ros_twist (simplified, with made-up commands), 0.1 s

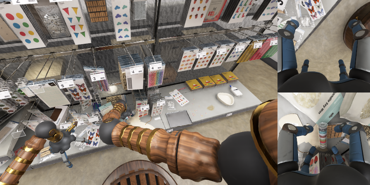R 692 -46 265, 20 -8 -98, 94 -28 21, 99, tips 0 -59 179, 59 0 178, 0 59 178, -59 0 178. L 438 344 483, 0 0 -100, 0 -100 0, 195, tips 0 110 179, 110 0 179, 0 -110 179, -110 0 179. Camera 108 -16 1325, 61 -16 -78, -26 -97 0

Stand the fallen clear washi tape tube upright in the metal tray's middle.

right_twist: {linear: {x: 0.000, y: 0.000, z: 0.000}, angular: {x: 0.00, y: 0.00, z: 0.00}}
right_gripper: {position: 0.099}
right_thumb: {thumb_x: 0.000, thumb_y: 0.000, thumb_z: 0.000}
right_index: {index_x: 0.000, index_y: 0.000, index_z: 0.000}
right_middle: {middle_x: 0.000, middle_y: 0.000, middle_z: 0.000}
right_ring: {ring_x: 0.000, ring_y: 0.000, ring_z: 0.000}
left_twist: {linear: {x: 0.000, y: 0.000, z: 0.000}, angular: {x: 0.00, y: 0.00, z: 0.00}}
left_gripper: {position: 0.195}
left_thumb: {thumb_x: 0.000, thumb_y: 0.000, thumb_z: 0.000}
left_index: {index_x: 0.000, index_y: 0.000, index_z: 0.000}
left_middle: {middle_x: 0.000, middle_y: 0.000, middle_z: 0.000}
left_ring: {ring_x: 0.000, ring_y: 0.000, ring_z: 0.000}
